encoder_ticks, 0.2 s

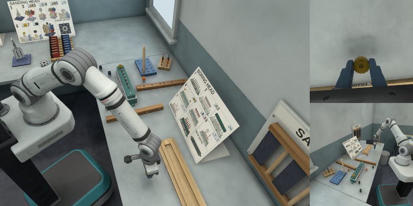R joints 72 47 94 0 39 -43, 239 -556 79, 0 -1 -100, 48 88 -1, 28. Torso joints 552. Base. Camera -95 -858 1019, 51 45 -73, 69 -72 4
2868,2586,3112,2045,2489,1556,28,552,0,0,2048

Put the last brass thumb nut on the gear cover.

2816,2529,3195,2044,2472,1517,0,552,0,0,2048
